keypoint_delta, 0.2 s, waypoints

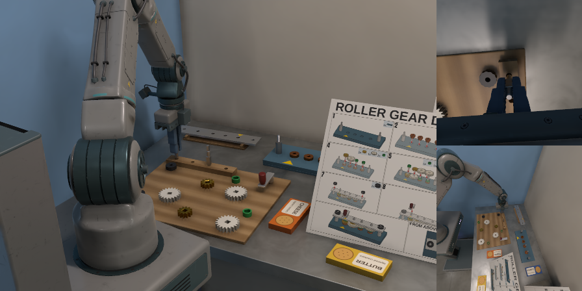R -148 706 1429, 0 100 0, 45 0 89, 9. Base. Camera 765, -2 44 90, 100 5 0

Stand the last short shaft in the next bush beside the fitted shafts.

R523472498504500509496500493 B500500500
